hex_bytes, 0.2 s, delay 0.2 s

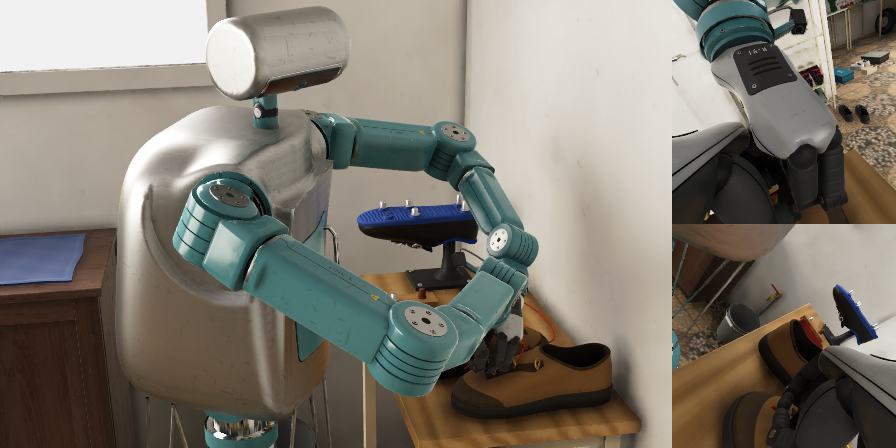R 212 734 1381, 13 99 4, -27 -1 96, 0, tips 18 39 107, 20 52 108, 6 44 67. L 230 738 1380, -37 93 -7, -21 -1 98, 0, tips 18 -40 106, 19 -50 108, 6 -43 71. Base. Camera 817, -1 32 95, 100 2 0

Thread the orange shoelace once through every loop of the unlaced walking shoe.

800800800800800800F4F7FF7F37FA7FB8167FC8017FD7F2800800800800800800FFF8008008008008008008017FF7E9800800800
